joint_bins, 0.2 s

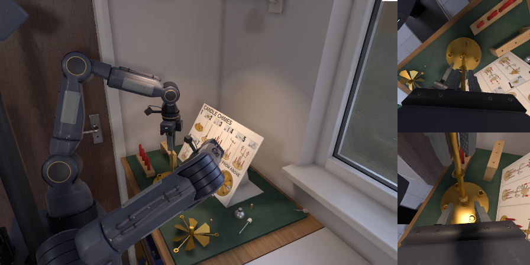R joints -7 66 35 70 -6 56 -83, 471 174 91, -30 64 -71, 91 42 0, 50. L joints -9 19 0 94 -21 72 157, 454 211 197, 0 0 -100, 64 77 0, 20. Torso joints 499. Base. Camera 133 -667 717, 40 80 -44, 90 -44 2

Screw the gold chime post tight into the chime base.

128 128 128 128 128 128 128 115 128 128 128 128 128 128 129 0 128 128 128 128
